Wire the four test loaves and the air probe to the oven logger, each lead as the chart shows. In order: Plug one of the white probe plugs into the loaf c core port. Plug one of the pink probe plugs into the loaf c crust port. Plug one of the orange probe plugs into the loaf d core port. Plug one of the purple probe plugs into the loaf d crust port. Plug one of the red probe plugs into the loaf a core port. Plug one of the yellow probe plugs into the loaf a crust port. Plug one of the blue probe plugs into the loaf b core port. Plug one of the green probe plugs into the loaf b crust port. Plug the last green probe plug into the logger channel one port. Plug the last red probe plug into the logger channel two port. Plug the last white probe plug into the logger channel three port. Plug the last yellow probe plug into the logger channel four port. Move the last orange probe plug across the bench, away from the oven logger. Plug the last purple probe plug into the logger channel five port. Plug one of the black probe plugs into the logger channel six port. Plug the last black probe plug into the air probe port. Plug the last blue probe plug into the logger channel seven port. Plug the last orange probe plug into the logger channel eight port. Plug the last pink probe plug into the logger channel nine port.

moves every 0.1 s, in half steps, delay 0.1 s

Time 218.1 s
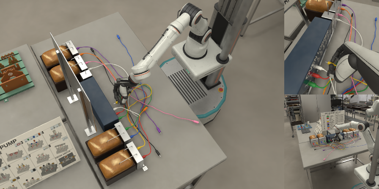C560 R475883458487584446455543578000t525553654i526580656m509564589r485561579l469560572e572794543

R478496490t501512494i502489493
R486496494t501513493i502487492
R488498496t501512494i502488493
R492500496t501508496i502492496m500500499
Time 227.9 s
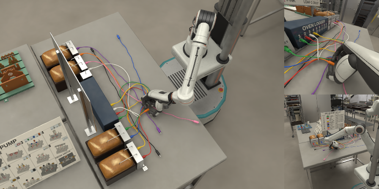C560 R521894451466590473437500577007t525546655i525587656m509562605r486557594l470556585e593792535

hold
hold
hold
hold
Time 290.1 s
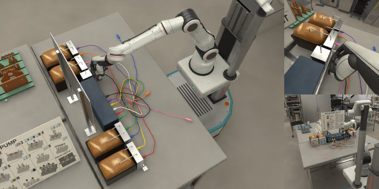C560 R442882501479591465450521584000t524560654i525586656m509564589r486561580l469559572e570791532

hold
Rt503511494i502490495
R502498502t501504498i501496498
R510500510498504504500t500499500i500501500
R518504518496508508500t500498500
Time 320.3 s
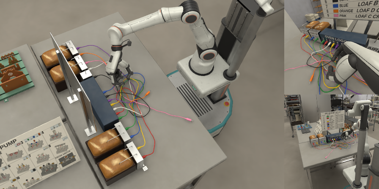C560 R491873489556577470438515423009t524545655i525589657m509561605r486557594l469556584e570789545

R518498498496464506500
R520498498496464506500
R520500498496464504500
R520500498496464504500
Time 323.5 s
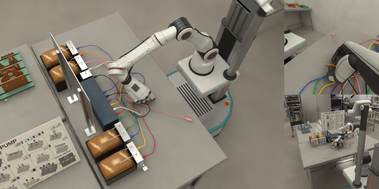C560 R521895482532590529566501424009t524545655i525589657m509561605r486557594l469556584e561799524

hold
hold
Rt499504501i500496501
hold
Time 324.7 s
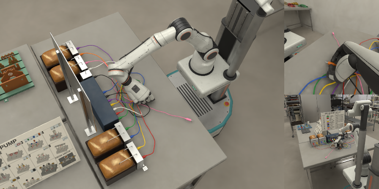C560 R521896482532590529565501424000t525551653i526580655m509561603r486557592l470556583e561799524

R502496502m500500495r500500496l501501496
R502484502m500500495r500500496l501501497
R500466502500502500500t501512495i501489495m500500496r500500496l501501497
R494450502500506498500t500508497i500493497m500500496r500501496l500501497
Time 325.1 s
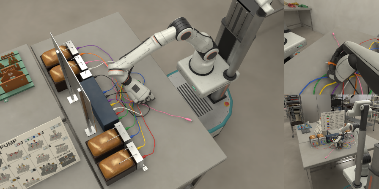C560 R521893482532590529565501424000t525551654i527579655m509561596r486557587l470557578e562798525

R490450502500514496500t500506498i500495499m500500496r500501496l500501497
R488460504502526494500t501507497i501493497m500500496r499501496l500501497
R486470504502532492500t501509496i501492496m500501496r499501497l500501497
R486474504504536492500t502511495i502490495r499501497
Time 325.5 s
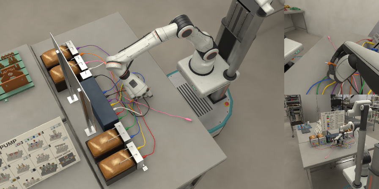C560 R518883482542588522548500412000t524552654i526579656m509562591r486558581l469559573e563796528

R486478506504536494500t501512494i502489494m500502498r500502498l500501498
R488480506502536494500t502513493i503487493
R486482506502536494500t502514493r500502499
R486484506502536494500t502515493i503486492r499502499
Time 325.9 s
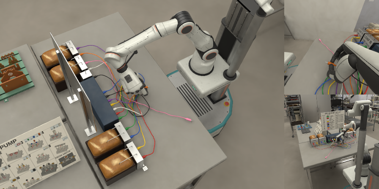C560 R516880482550585513525500403000t525552654i528578656m509564589r486560580l469560572e564794533

R486484506502536494500i501486493
R486486508502536494500
R484490508502536494500
R484490508502536494500
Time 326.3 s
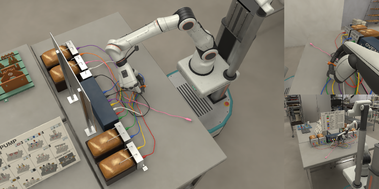C560 R513877483557582500497501400000t525552654i526578656m509564589r485561579l469560572e567791538

R484492510502536494500
R486494510502536496500
R486494510504536496500
R486496508504536494500
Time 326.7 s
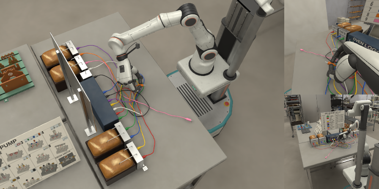C560 R509875484560579484467505406000t525552654i526578656m509564589r485561579l469560572e572788541

R486498510502536494500
R486496510502536496500
R488496510504536496500
R488498508504536494500
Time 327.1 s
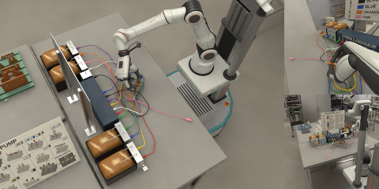C560 R506875485558576471446509416000t525552654i526579656m509564589r485561579l469560572e578785544

R488500508504536494500
R488498510504536494500
R488498510504536496500
R488500510504536496500
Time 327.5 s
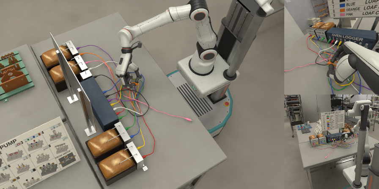C560 R502875486552574457426514434000t525552654i526579656m509564589r485561579l469560572e585782546

R490500508504536494500
R490500508504536494500
R490500508504536496500
R490500508504536496500
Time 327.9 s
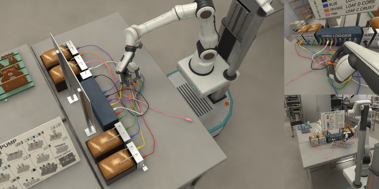C560 R499875487541572444410520461000t525552654i526579657m509564589r485561579l469560572e593780547

R490500508504536494500
R490502508504536494500
R490502508504534494500
R490500506504536494500t501515493i503485491
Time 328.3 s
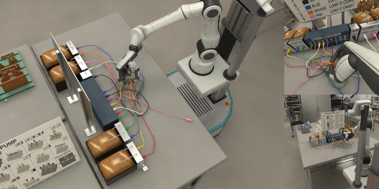C560 R495876488529571436404526487000t525552654i526579657m509564589r485561579l469560572e600778547

R490500506504536494500
R490500506506536494500
R488502506506536494500
R488500506504534494500
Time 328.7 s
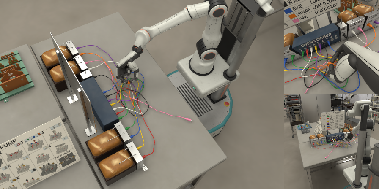C560 R492876489514572432406532514000t525552654i526579657m509564589r485561579l469560572e607778547

R488500506504534494500
R488502506506536492500
R490504506504536492500
R488502506504536494500
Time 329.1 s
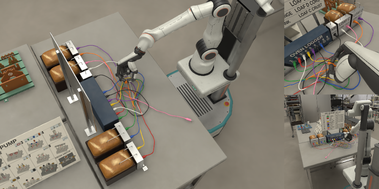C560 R488877490499573431415536539000t525552654i526579656m509564589r485561579l469560572e610777548

R486502506504536494500
R484502504504536492500
R484502504504536492500
R482502504504536492500
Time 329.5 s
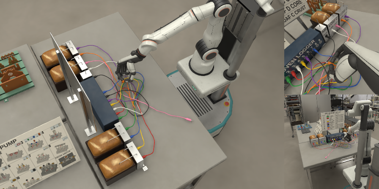C560 R485877491486574434429539559000t525552654i526579656m509564589r485561579l469560572e610777547

R478502504504536492500
R476506504506536492500
R468510503504532494500
R454514501502520496500
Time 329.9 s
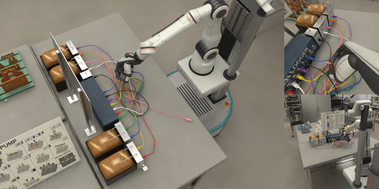C560 R477879492473577442451541577000t525552654i526579656m509564589r485561579l469560572e603778544

R448518497502510498500
R458520491
R472516491
R488506494
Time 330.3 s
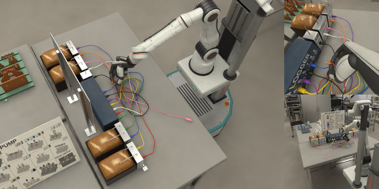C560 R468883490473578443453540578000t525552654i526579656m509564589r485561579l469560572e593780539

R498500500t501513494i503486492
Rt501511495i503488493m500500499
Rt500507497i502492495m500501499r500501499
Rt499506498i500493496
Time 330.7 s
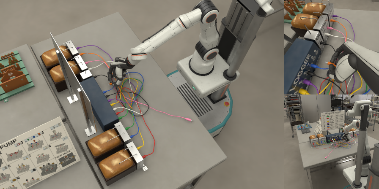C560 R468883490472578443453540578000t525552654i527578656m509564588r486561579l469560572e593780539

Ri500493496
Rt500506497
hold
hold
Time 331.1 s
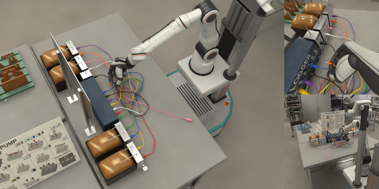C560 R468883490472578443453540578000t524551655i526578656m509565588r486561579l469560572e593780539

R480496492506498488500
R460496483514494478500
R454500477514492476500t501508496i502492495m500499501
R460500479510494480500t501510496i502490495r500500501
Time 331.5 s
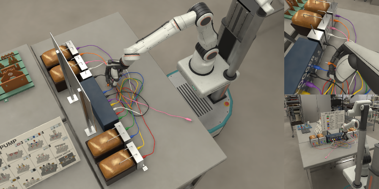C560 R462883487484584449456540580000t524552654i526578656m509564588r486561579l469560572e581785534

R470498485506496490500t501512495i502489494
R480498488502498498500t501513494i502488493
R486496492t502514494i503486492
R488498494t501515493i503485491r500500499
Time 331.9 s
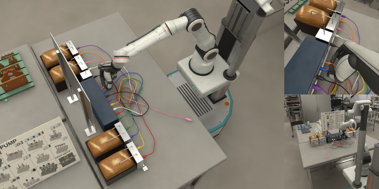C560 R457883484490587451457540581000t525552655i527578656m509564589r486561580l469560572e574789531

R490500496
R492498496t501511495i502488494m500501499
R494496496t500507497i501492496
R494498496
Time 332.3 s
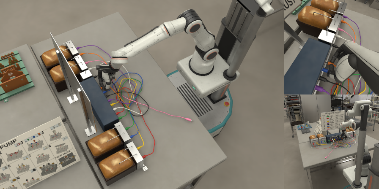C560 R455883483490587451456540580000t524552655i526578657m509565588r486561579l469560572e572790530

R492498496i502492495
R492498496t501509496i502490494m500500501
R494498498t502511495i502489493
Rt503513495i503487493
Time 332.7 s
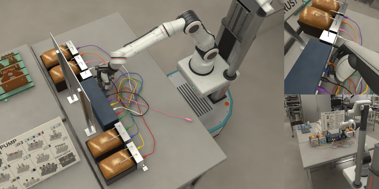C560 R454883483489587451456540580000t523552654i526578657m509565589r486561579l469560572e571791529

Rt503514494i503486492
Rt503516493i503485491
hold
Rt502512495i501488493
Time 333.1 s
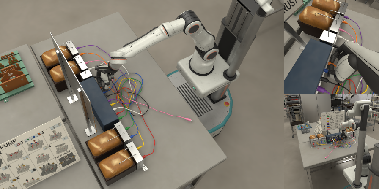C560 R454883483489586451456540580000t523553655i528578657m509565589r486561579l469560572e571791529

R500496500t501504498i500496498
R502498502t500499500i499500500
R510500506496504506500t500498500i500501500
R520504510494508510500t500498500i500502500
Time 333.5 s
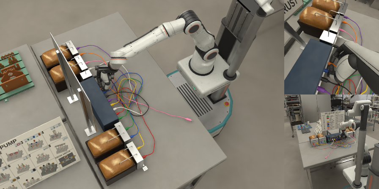C560 R454883483487586450457540581000t524550655i527579657m509565589r486561579l469560572e573789530

R524506510494508512500t500498500i500503500
R522506508494506512500t500495500i500507500m500499502r500499502l500499502
R514504506496504506500t500494500i499506500m500499508l501496504
R506500504498502502500m500499508r500497508l500499506
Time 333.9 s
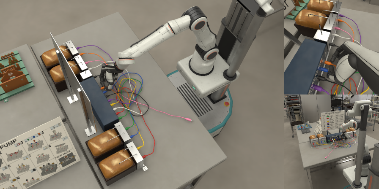C560 R458885484478582447457541581009t524544655i526586657m509563595r486560582l469557575e579786533

Rt501500500i499501500m500500509r500498505l501497506
Rt501502500m500499507r500496506l501499507
Ri499500500m500499506r500498505l501499506
Rm500499504
